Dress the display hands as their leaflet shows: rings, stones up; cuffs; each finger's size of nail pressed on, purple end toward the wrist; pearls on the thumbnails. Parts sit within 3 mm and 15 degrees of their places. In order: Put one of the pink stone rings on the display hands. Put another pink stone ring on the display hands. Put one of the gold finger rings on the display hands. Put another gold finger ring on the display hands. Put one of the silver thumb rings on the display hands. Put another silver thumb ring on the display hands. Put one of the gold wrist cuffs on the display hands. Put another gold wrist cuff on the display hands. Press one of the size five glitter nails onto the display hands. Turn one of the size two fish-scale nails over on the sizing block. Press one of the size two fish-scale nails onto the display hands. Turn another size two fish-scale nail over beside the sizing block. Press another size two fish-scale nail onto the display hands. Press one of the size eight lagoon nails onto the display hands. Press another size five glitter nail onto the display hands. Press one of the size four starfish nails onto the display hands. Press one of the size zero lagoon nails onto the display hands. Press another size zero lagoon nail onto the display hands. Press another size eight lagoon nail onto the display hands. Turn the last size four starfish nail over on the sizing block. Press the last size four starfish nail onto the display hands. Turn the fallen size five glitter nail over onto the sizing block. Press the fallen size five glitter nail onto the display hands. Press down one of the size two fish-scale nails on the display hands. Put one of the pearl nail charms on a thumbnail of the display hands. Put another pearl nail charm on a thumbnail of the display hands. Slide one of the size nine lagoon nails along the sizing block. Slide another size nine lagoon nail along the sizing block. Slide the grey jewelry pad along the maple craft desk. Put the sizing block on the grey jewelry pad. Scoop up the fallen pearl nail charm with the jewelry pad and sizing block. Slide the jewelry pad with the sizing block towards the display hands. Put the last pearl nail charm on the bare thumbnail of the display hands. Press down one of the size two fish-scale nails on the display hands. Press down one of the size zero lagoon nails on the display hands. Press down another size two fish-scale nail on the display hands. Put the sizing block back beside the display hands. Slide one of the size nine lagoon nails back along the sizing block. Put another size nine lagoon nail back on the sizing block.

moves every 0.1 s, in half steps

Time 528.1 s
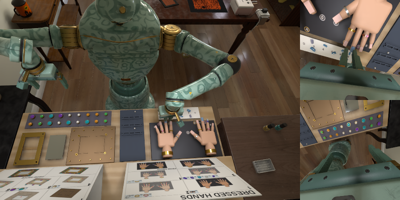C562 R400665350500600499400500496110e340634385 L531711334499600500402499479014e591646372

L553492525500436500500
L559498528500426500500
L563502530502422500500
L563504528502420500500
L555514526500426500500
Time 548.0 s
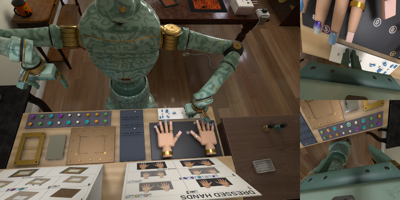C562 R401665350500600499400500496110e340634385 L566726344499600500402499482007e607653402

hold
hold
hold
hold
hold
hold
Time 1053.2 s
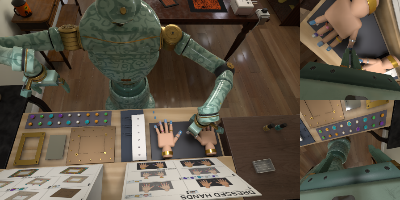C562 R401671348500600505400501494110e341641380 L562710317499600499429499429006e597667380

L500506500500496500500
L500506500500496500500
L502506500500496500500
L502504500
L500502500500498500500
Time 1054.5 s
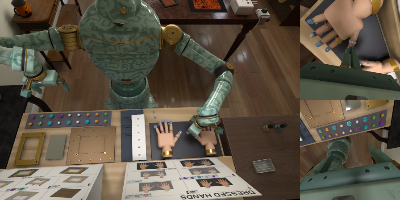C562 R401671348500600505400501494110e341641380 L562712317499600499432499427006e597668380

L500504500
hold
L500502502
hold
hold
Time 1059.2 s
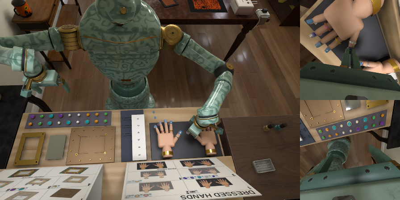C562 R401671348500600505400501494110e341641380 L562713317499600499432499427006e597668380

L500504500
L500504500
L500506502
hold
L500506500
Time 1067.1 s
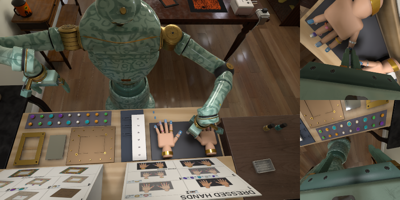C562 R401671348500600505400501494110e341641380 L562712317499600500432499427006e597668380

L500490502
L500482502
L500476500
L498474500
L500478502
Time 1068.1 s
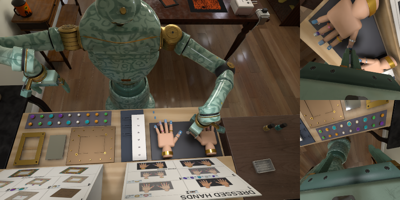C562 R401671348500600505400501494110e341641380 L562709317499600500432499427006e597667380

L500518500
L500512500
L500506502
L500504502
hold
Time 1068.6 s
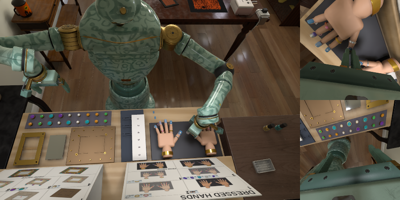C562 R401671348500600505400501494110e341641380 L562712317499600499432499427006e597668380

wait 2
L500500500
L500502500
hold
L500502502
L500502502
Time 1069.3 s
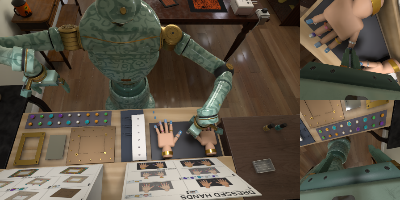C562 R401671348500600505400501494110e341641380 L562713317499600500432499427006e597669380

L500504502
L500504500
L500506500
L500508500
L500510500
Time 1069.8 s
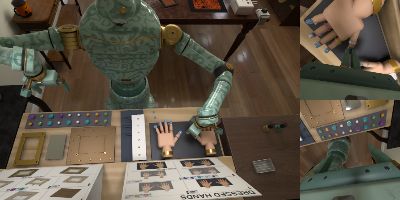C562 R401671348500600505400501494110e341641380 L562713317499600499432499427006e597669380

hold
L500512502
hold
L498514500
hold
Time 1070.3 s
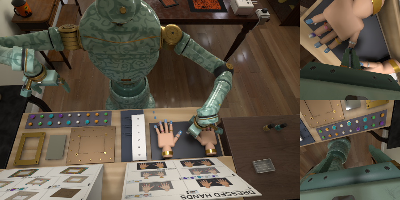C562 R401671348500600505400501494110e341641380 L562713317499600499432499427006e597669380

hold
hold
hold
hold
hold
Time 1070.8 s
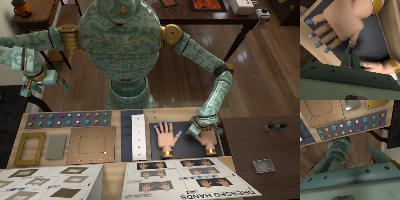C562 R401671348500600505400501494110e341641380 L562713317500600499432499427006e597669380

hold
hold
hold
hold
hold
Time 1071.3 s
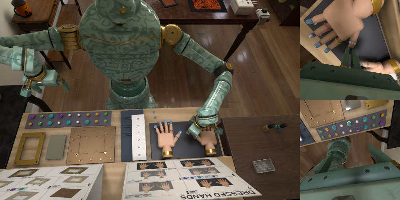C562 R401671348500600505400501494110e341641380 L562713317500600499432499427006e597669380

hold
hold
hold
L498512502
hold
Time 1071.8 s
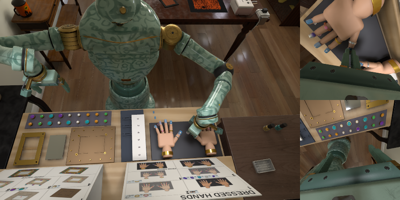C562 R401671348500600505400501494110e341641380 L562713317500600499432499427006e597669380

L498510502
hold
L498508502
L498506502
L498504502
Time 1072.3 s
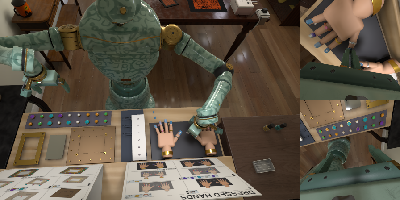C562 R401671348500600505400501494110e341641380 L562713317500600499432499427006e597669380

L498502502
hold
L498500500
hold
hold
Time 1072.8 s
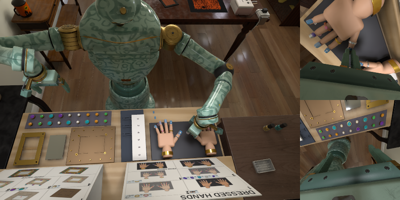C562 R401671348500600505400501494110e341641380 L562713317499600499432499427006e597669380

hold
hold
hold
hold
hold
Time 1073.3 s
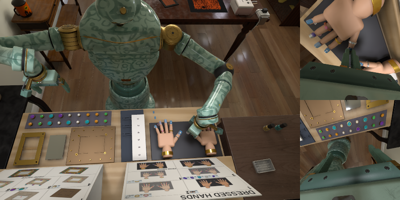C562 R401671348500600505400501494110e341641380 L562713317499600499432499427006e597669380

L498498502
hold
hold
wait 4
L500498500
hold
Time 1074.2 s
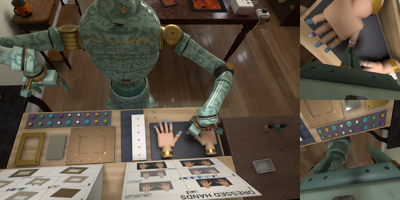C562 R401671348500600505400501494110e341641380 L562713317499600499432499427006e597669380

hold
L500498502
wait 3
L500494500
L500490500
L500486502
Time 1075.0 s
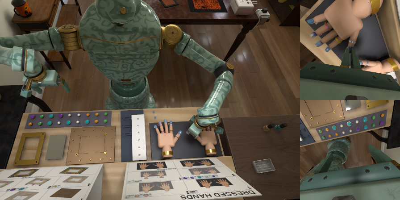C562 R401671348500600505400501494110e341641380 L562711317499600500432499427006e597668380

L500486502
L500486500
L500488500
hold
hold
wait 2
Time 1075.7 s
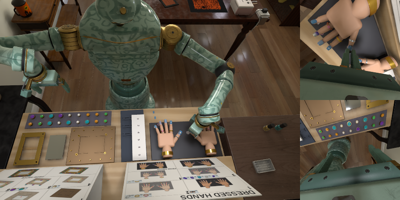C562 R401671348500600505400501494110e341641380 L562709317499600500432499427006e597667380

hold
L500506502
L500512502
L502514502
L500512502
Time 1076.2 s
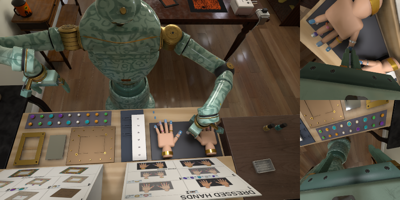C562 R401671348500600505400501494110e341641380 L562711317499600500432499427006e597668380

L500506500
L500502500
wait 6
L500500500
L500502500
L500502502
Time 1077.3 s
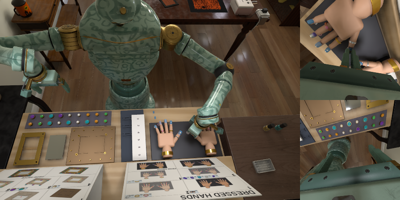C562 R401671348500600505400501494110e341641380 L562712317499600499432499427006e597668380

L500502502
hold
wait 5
L500500500
hold
L500502502
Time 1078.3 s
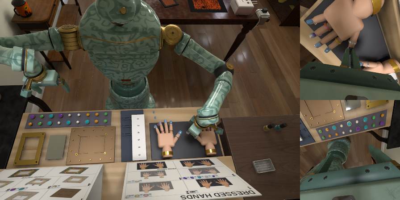C562 R401671348500600505400501494110e341641380 L562713317499600500432499427006e597668380

hold
hold
L500500500
hold
hold
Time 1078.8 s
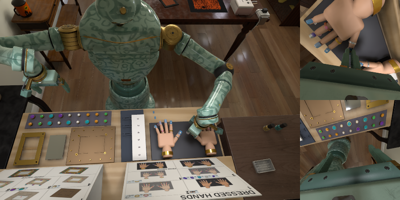C562 R401671348500600505400501494110e341641380 L562713317499600499432499427006e597669380

hold
hold
hold
hold
hold
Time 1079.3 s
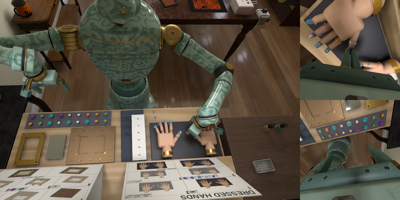C562 R401671348500600505400501494110e341641380 L562713317499600500432499427006e597669380

hold
hold
hold
L500498500
hold
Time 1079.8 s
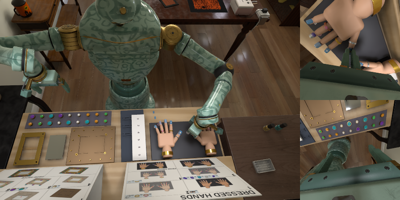C562 R401671348500600505400501494110e341641380 L562713317499600500432499427006e597669380

hold
L500496502
hold
hold
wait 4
L500486500
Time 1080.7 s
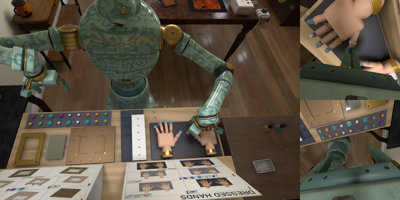C562 R401671348500600505400501494110e341641380 L562713317499600499432499427006e597668380

L500474500
L500466502
L498462502
L500466500
L500476500
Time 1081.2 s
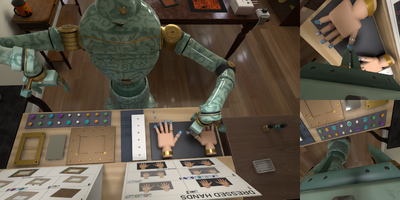C562 R401671348500600505400501494110e341641380 L562704317499600499432499427006e598664379

L500486502
hold
hold
hold
hold
L500508500
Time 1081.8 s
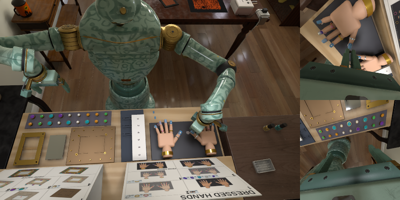C562 R401671348500600505400501494110e341641380 L562703317499600499432499427006e598663379

L500518500
L500526500
L500530502
L500526502
L500522502
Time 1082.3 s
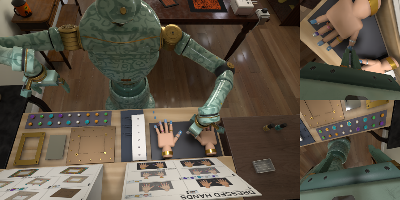C562 R401671348500600505400501494110e341641380 L562710317499600500432499427006e597667380

L498514500
L498508500
L500504500
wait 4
L500500502
hold
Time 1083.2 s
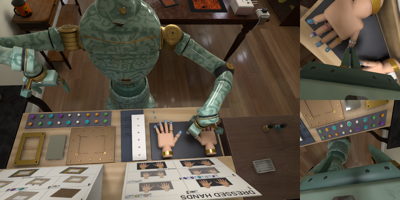C562 R401671348500600505400501494110e341641380 L562712317499600499432499427006e597668380

hold
L500502500
hold
L500502502
L500502502
hold
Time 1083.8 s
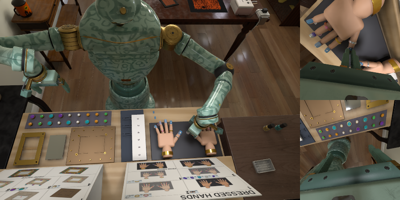C562 R401671348500600505400501494110e341641380 L562713317499600500432499427006e597668380

L500502500
hold
hold
L500502502
hold
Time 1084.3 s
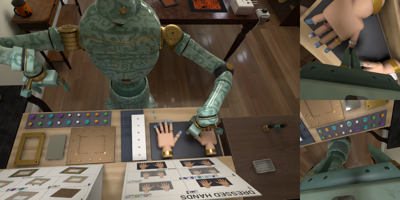C562 R401671348500600505400501494110e341641380 L562713317499600499432499427006e597669380

hold
L500504500
hold
hold
hold
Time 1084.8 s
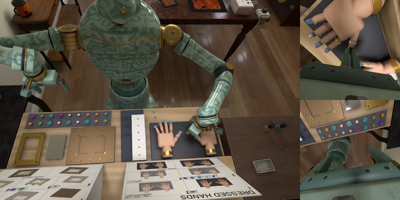C562 R401671348500600505400501494110e341641380 L562713317499600499432499427006e597669380

hold
hold
hold
hold
hold
hold
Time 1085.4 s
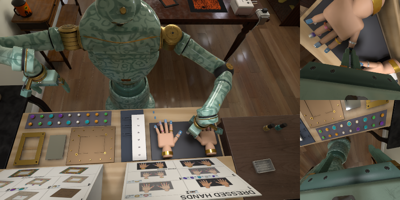C562 R401671348500600505400501494110e341641380 L562713317499600499432499427006e597669380

L500502502
hold
L500500500
hold
L500498502
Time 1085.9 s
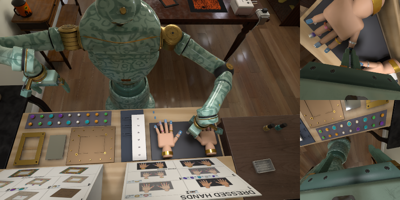C562 R401671348500600505400501494110e341641380 L562713317499600500432499427006e597669380

hold
hold
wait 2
L500498500
hold
L500496500
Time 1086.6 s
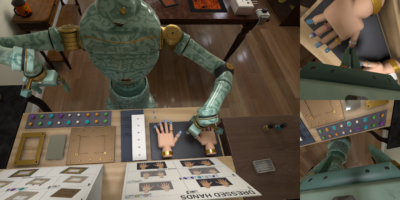C562 R401671348500600505400501494110e341641380 L562713317499600499432499427006e597668380

hold
hold
L498498502
hold
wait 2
L502498500
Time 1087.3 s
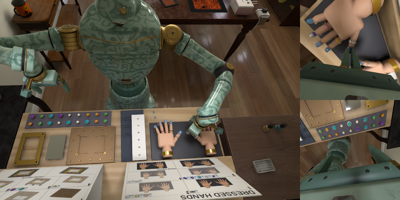C562 R401671348500600505400501494110e341641380 L562713317499600499432499427006e597668380

hold
hold
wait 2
L498500502
L498502502
hold
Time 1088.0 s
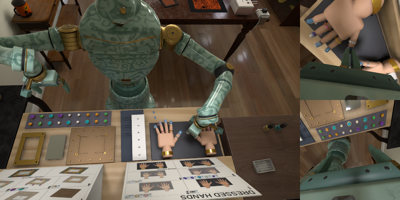C562 R401671348500600505400501494110e341641380 L562713317499600500432499427006e597668380

L500502500
L500502500
L500502502
hold
L500500500
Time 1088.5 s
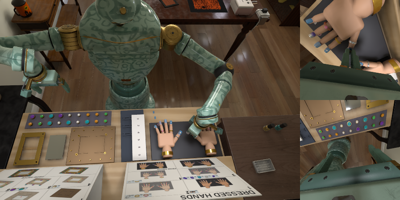C562 R401671348500600505400501494110e341641380 L562713317499600499432499427006e597669380

hold
hold
hold
L500500502500500500506
hold
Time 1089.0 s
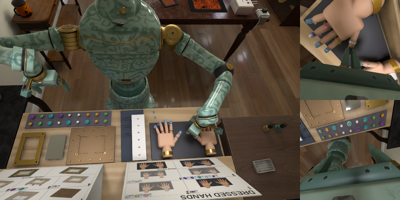C562 R401671348500600505400501494110e341641380 L562713317499600500432499427012e597669380

hold
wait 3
L500498500
L500496500
hold
L500496502
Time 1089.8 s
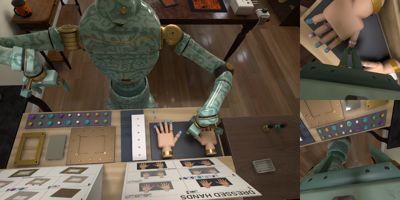C562 R401671348500600505400501494110e341641380 L562713317499600500432499427012e597669380

hold
L500496500
hold
hold
L500500502
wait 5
L500500500
hold
L500500502
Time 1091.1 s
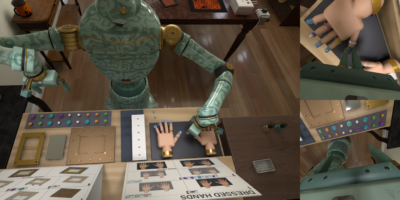C562 R401671348500600505400501494110e341641380 L562713317499600500432499427012e597668380

hold
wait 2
L500500500500500500495
hold
hold
L500498502500500500497
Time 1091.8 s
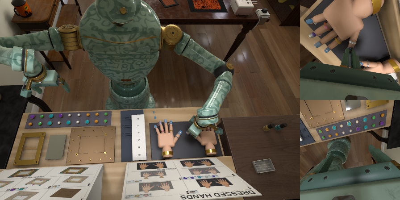C562 R401671348500600505400501494110e341641380 L562713317499600500432499427007e597668380

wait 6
L500500500
hold
L500502502
hold
hold
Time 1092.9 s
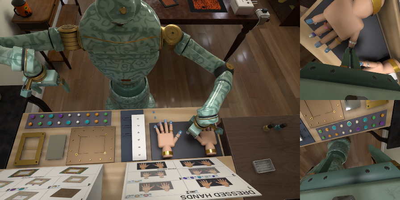C562 R401671348500600505400501494110e341641380 L562713317499600499432499427006e597668380

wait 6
L500500502
hold
L500498502
hold
hold
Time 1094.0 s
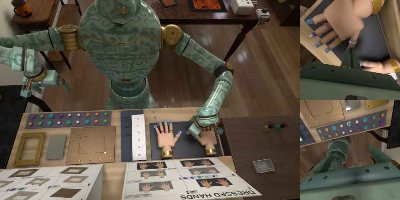C562 R401671348500600505400501494110e341641380 L562713317499600500432499427006e597668380

L500498500
hold
hold
hold
hold
L500498502
L500496502
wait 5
L500498500
hold
hold
hold
L500498502
hold
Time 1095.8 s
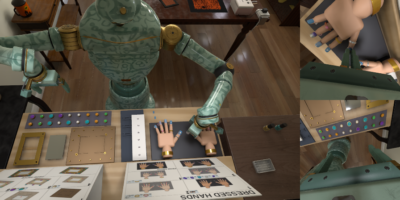C562 R401671348500600505400501494110e341641380 L562712317499600500432499427006e597668380

L500498500
hold
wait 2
L500488502
L500476502
L500468502
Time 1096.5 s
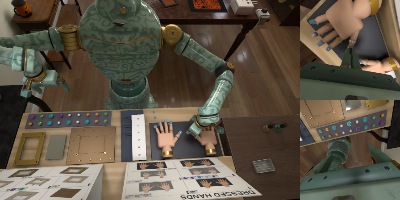C562 R401671348500600505400501494110e341641380 L562710317499600500432499427006e597667380

L500468502
L500472500
L500478500
L500486500
hold
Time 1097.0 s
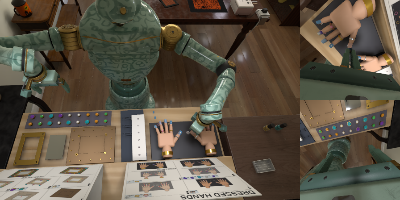C562 R401671348500600505400501494110e341641380 L562703317499600500432499427006e598664379

hold
hold
hold
L500508502496502502500
L500520500494502504500
L500528500494502506500
